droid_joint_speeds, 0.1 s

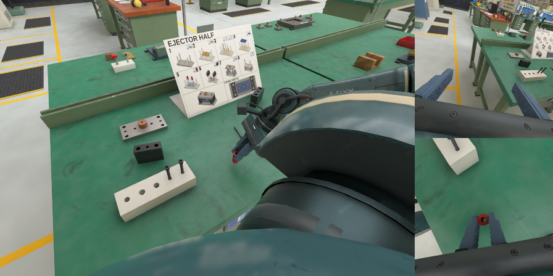R joints 67 112 -97 125 -68 41 -60, 280 -389 55, 30 43 -85, 81 -58 -1, 18. L joints -30 31 76 133 -66 83 -35, 278 390 265, 79 -53 -32, -56 -83 0, 110. Torso joints 386. Base. Head -46 45. Camera 86 -58 496, 49 -50 -71, -72 -70 0

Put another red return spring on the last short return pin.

[-0.01, 0.43, 0.32, 0.17, 0.03, 0.01, 0.56, 0.91, 0.00, 0.00, 0.00, 0.00, 0.00, 0.00, 0.00, 0.00, 0.000, 0.000, 0.000, 0.00, 0.00, 0.00]
